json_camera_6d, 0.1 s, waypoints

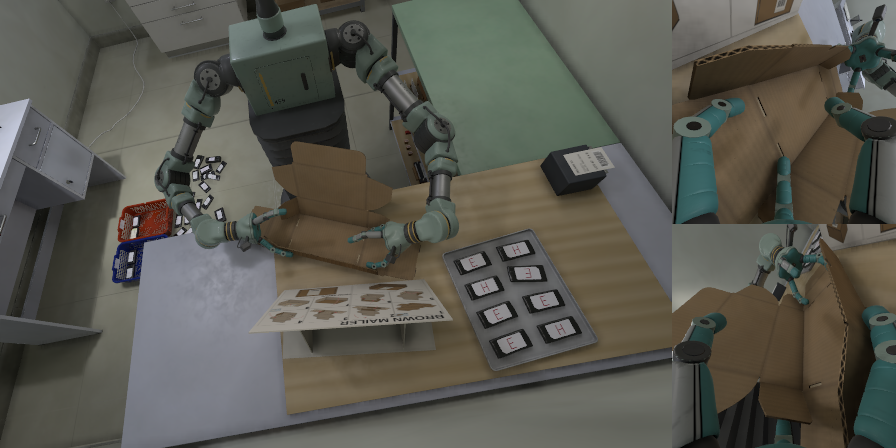R -150 0 966, 99 -13 2, 4 43 90, 142, tips 0 -77 147, 82 47 139, -80 45 140. L 86 66 951, -75 26 60, -66 -33 -68, 100, tips 0 59 147, 50 -29 147, -49 -29 147. Base. Camera 1785, -13 -42 -90
{"right": {"position": [-0.150, 0.000, 0.966], "rotation": [0.128, 0.892, -0.433, 0.040, 0.431, 0.901], "gripper": 0.142, "thumb": [0.000, -0.077, 0.147], "index": [0.082, 0.047, 0.139], "middle": [-0.080, 0.045, 0.140]}, "left": {"position": [0.086, 0.066, 0.951], "rotation": [-0.022, 0.908, -0.419, -0.656, -0.330, -0.679], "gripper": 0.100, "thumb": [0.000, 0.059, 0.147], "index": [0.050, -0.029, 0.147], "middle": [-0.049, -0.029, 0.147]}, "base": [0.000, 0.000, 0.000]}

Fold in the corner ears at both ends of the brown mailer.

{"right": {"position": [-0.182, 0.000, 0.958], "rotation": [0.135, 0.888, -0.440, 0.043, 0.439, 0.898], "gripper": 0.142, "thumb": [0.000, -0.079, 0.146], "index": [0.081, 0.046, 0.139], "middle": [-0.080, 0.046, 0.140]}, "left": {"position": [0.081, 0.068, 0.960], "rotation": [-0.041, 0.909, -0.415, -0.662, -0.336, -0.670], "gripper": 0.114, "thumb": [0.000, 0.065, 0.147], "index": [0.057, -0.033, 0.146], "middle": [-0.057, -0.033, 0.146]}, "base": [0.000, 0.000, -0.001]}
